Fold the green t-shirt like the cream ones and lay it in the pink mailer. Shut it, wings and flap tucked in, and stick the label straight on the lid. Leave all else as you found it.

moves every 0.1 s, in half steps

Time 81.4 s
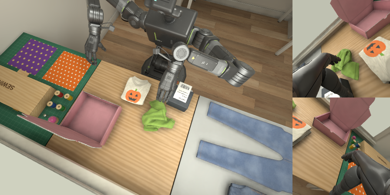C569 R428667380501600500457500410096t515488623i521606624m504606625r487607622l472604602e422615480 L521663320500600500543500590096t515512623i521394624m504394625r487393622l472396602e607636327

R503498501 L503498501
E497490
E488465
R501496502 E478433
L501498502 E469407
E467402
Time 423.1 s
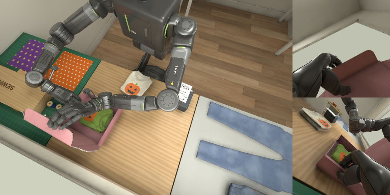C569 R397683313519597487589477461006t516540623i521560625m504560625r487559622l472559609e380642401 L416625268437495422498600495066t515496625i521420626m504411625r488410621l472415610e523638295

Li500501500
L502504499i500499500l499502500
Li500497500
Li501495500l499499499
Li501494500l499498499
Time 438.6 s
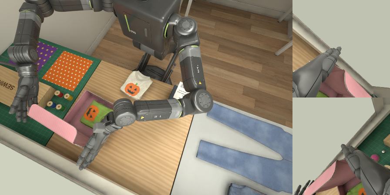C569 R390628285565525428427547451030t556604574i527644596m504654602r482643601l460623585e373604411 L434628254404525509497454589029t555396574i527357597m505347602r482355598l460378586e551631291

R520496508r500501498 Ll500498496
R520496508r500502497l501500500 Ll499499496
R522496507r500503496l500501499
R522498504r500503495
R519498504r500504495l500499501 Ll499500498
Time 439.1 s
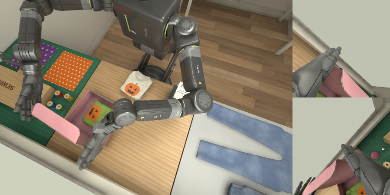C569 R394628286565525428427547450030t556604574i527644597m504654602r483643600l460624583e373603412 L434628254404525509497454589029t555396574i527357597m505347602r482355597l460376581e551631291

R519498504r500504495l500499502e502492496
R521498503r500503495l500499501e503492493 Ll500501501
R523496499r500503495e503494491 Ll500501502
R523498499r500502495l500498502e503496491 Lr500501501l500501503
R524496496r500503494l500499502
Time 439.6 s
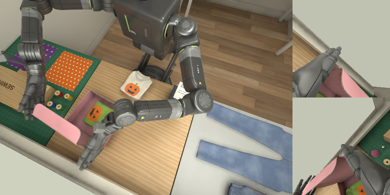C569 R398628287564526428426546451030t556604574i527644597m504654602r482646597l460624583e374602412 L434628254404526509496454589029t555396574i527357597m505347602r482355597l460375580e551631291

R526496495r500503494l500500501 Ll500502503
R524498493r500503494l500498503 L497498507r500501501l500503504
R524498493r500503493l501496505
Rr500503493l501496505 Lr500501502l500503505
R514498496r500502495l501496506
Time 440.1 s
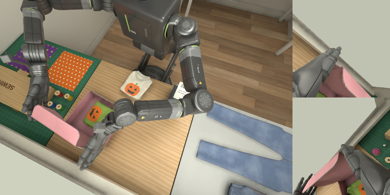C569 R401628286564526428426546451030t556604574i527644597m504654602r482649591l460625582e374601410 L435628254404526509496454589029t555396574i527357597m505347602r482355597l460375581e551631291

Rr500499502l501495506
Rr500497506 Lr500503503l501504505
Rl500497504 Lr500504504l501505506
Rr500496506l501497504
R504496499l501497503 Lr500498498
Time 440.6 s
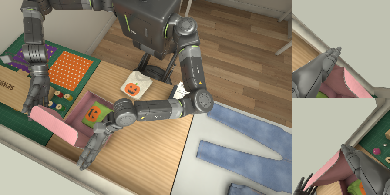C569 R402628285564526428426546451030t556604574i527644597m504654602r482646596l460623586e374601410 L434628254404526509496454589029t555396574i527357597m505347602r482358601l460377585e551631291

Lr500497496l500504505
Rl501497503
hold
Rl501499500
Rl500500499 Ll500501501
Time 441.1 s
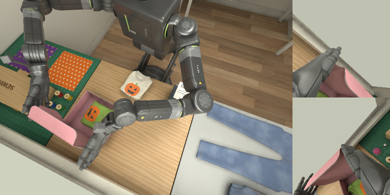C569 R402628285564526428426547451030t556604574i527644597m504654602r482645598l461619590e374601410 L434628254404526509496454589029t555396574i527357597m505347602r482355597l460378587e551631291

Rl500501498
Rl500501497 L497498507
Rl501502497 L495498511l500502502
R506496501l501502496 L492498517501502502500
Rl500503495 L493496522
R506496498l500503494 L491496523501504502500
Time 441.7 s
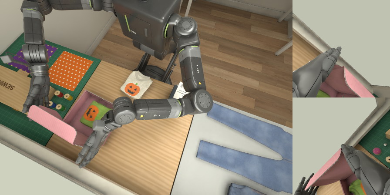C569 R402628285564526428427547451030t556604574i527644597m504654602r482645598l460621587e374601410 L433628256404525510497454589029t555396574i527357597m505347602r482355597l460377585e551631291

R506496498l500503494 L492498524
Rl500502495 L492498524501504502500
R507496500r500499501l500502496 L493498526
R509496499l500500499 L493496526501504502500
Rl500499501 L493498526e499496498
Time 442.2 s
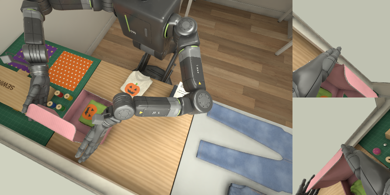C569 R402628285564526428426547451030t556604574i527644596m504654601r482648594l459627577e374601409 L433628261404526512498454589029t555396574i527357597m505347602r482355597l460376584e551631291

Rr501496505l501498503 L495498525l500504504
Rl501497504 L495498525l500505505
Rt499500500i500499501r501495506l501497505 L494496523
Rr500494506 L493496519
Ri500499501r500494507l500497505 Ll500505505
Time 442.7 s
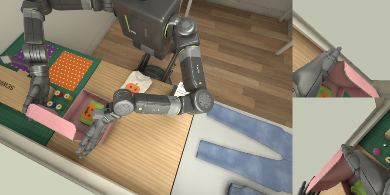C569 R402628285564526427426546452030t555604574i527643597m504654601r482647595l460626579e374601409 L433628264404527512498454589029t555396574i527357597m505347602r482355597l460377584e551631291

R513496498t501500500l500497505
R513496498l501496505
Rr501493507l501496505
Rt501500500r501493508l501496505 Ll501506507
Rt499500500m500499501r501493508
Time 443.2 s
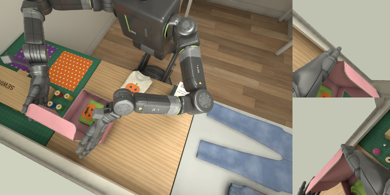C569 R402628285563526427426546452030t556604574i527643597m504654601r482646596l460624583e374601409 L433628264404527512498454589029t555396574i527357597m505347602r482355597l459377584e551631291

Rt499500500
Rr501492508l501498504 Ll502505506
hold
Rr501492508l501496505 Ll502504505
Rr501492509
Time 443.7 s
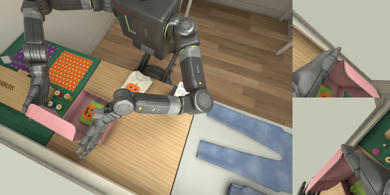C569 R402628285563526427425546452030t555604574i527643597m504653602r482646596l460622586e374601409 L433628264404527512498454589029t555396574i527357597m505347602r482355597l460378585e551631291

Rl501497503 Ll501504505
Rl501497503
Rr500492508
Rl500498502 Ll501503504
R509496499498498497500l500499501 L496498505
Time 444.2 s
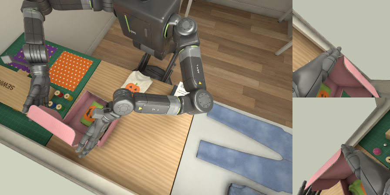C569 R402628285564526428426546451029t555604574i527643597m504653602r482643600l460620588e374601409 L432628265404526512499454589029t555396574i527357597m505347602r482355597l460378587e551631291

R509496499498500497500r500495505 L497498509502498503500l501503503
R509496496499502498500l501500500 L494498513l501502502
R509498496499502498500r500497503l501500499 L493498519501496502500
R509496496499504498500l501501499 L493498519499496503500l500501500
R508498497499504498500r500498502 L492496520499494503500l500502502
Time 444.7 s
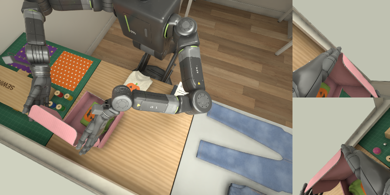C569 R402628284562526426425546453029t555604574i527643597m504653602r482642601l460622586e375601408 L431628267404526509496454588029t555396574i527357597m505347602r482355597l461378586e550631291

R508496497499504498500r500499501 L489498519501494502500
R508496497499504498500l500499501 L486496519501494502500l499503503
R508496497499504498500r501500501 L485498517501494502500
Rr501500500 L484496516499494503500
R506498498499502498500 L486498514501494502500
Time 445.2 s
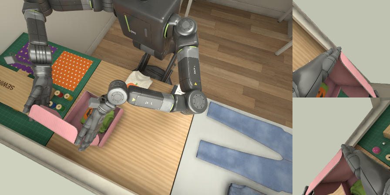C569 R403628284559526423423547457029t555604574i527643597m504653602r483644599l460624584e375601407 L429628270403526503491454588029t555396574i527357597m505347602r482355597l460377585e546632291

R506496498497502499500r501499500l501498503 L486498512501496502500
R508498497497502499500r500500499 L486498512501496502500r500501501
R508496497499502498500r500501498 L486496512501496502500r500501502
R508496497499502498500r500501498 L484496513501496502500
Rr500500498l500499501 Ll500503504
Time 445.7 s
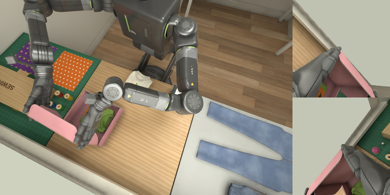C569 R403628283556526422422547459029t555604574i527643597m504653602r483644599l460623585e375602407 L426628271404527499487454588029t555396574i527357597m505347602r483354596l460377585e542632291

Rr500500498 L491498508501500504500
Rr500499499
Rr499499498 Lr499502502l500502503
Rr499500498 Lt499500501r499503503l500503503
Rr500498499l500498502 Ll501504504
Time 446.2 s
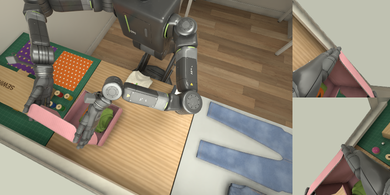C569 R403628283556526421421546459029t555604574i527643597m504653602r482646595l460624584e375602407 L426628271403526498486454588029t555396574i527357597m505347602r482354596l460378586e541632291

Rr500501497 Lt500500501r500503503
Rr500503495 Lr500503503l500502502
Rr500499501l501497503 Lr500503503l500501501
Rr500501500l501497504 Lt501500500r500503504l500501500
Rr500498505l501496504 Ll500501500
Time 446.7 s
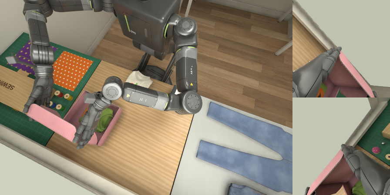C569 R403628283556526421422546459029t555604574i527643597m504653602r482647593l460624584e375602407 L426628271403526499486454588029t556396575i527357597m505347602r482354597l460378586e541633291

R506496498499500498500t501500501r500501501 Ll500501501
Rr500498504l501496504 Lt498499500l501502503
Rt500500501r500499502 Lt499500500l500502503
Rt500500501r500498503l501498503 Ll500501502
R512500507r500499502 L501502512
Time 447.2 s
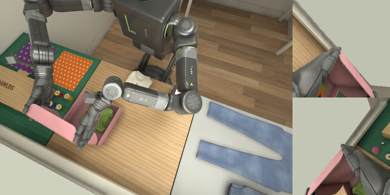C569 R403628283556525421421547459030t557604574i527643597m504653602r482647596l460623585e375602406 L426628271403526498486454588029t555396574i527357597m505347602r483354597l460377585e541633291

R517506518497498499500t501499500r500497503l501497504 L506508523l500501501
R520512527t500500501e492512517 L512514533499502503500t499500500r499504504l500504504
R522516529497498499500r500495505e492512520 L513516537499502503500
R523518528497498499500t499501500r499495505e493520514 L512518536499502503500t501500500l499502501
R524520525r498499500e492536513 L509520532499502503500t502500500r497504504
